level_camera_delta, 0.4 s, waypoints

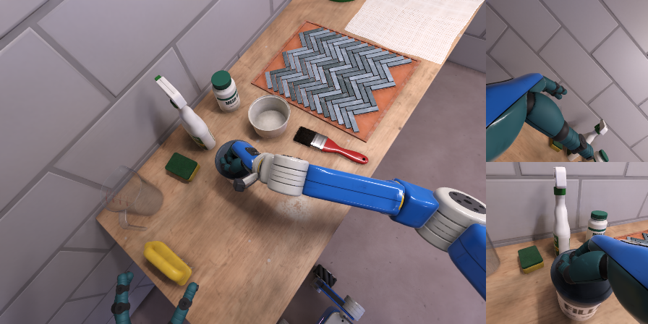R -144 585 224, -63 77 -14, -21 0 98, 0, tips 34 65 102, 20 42 64, 5 40 64. L -205 388 -41, 10 1 100, 100 0 -10, 96, tips 15 12 123, 21 -106 124, 4 -106 125. Camera 690, -16 91 38, 99 17 0

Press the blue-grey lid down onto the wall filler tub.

R500512500500500500500t500501500i500500500m500500500 L500500500500500500500
